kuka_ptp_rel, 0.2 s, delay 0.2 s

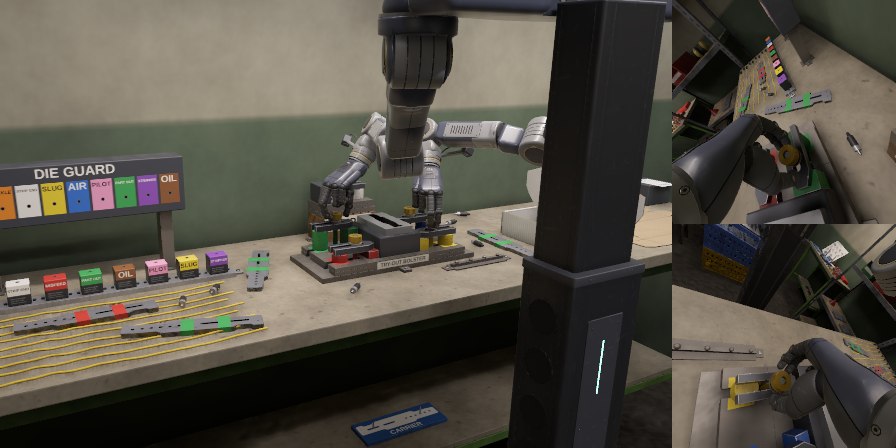R joints 20 51 -60 53 74 -105 -119, 456 -120 102, 0 0 -100, -83 55 0, 38, tips 15 20 125, 24 73 125, 7 74 126, -10 41 66, -21 39 60. L joints -27 52 7 38 -39 -108 115, 558 104 123, 0 1 -100, 12 -99 -1, 38, tips 15 -20 124, 23 -73 126, 6 -73 126, -10 -40 66, -21 -39 59. Torso joints 742. Base. Camera -778 804 518, 85 -45 -27, -46 -89 1

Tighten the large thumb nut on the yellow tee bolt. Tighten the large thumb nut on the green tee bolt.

R: PTP_REL {A1 -0.13, A2 -0.05, A3 0.02, A4 -0.01, A5 -0.02, A6 0.09, A7 0.08}
R: GRIP(38.6)
L: PTP_REL {A1 0.09, A2 0.00, A3 0.00, A4 -0.08, A5 -0.01, A6 0.11, A7 -0.02}
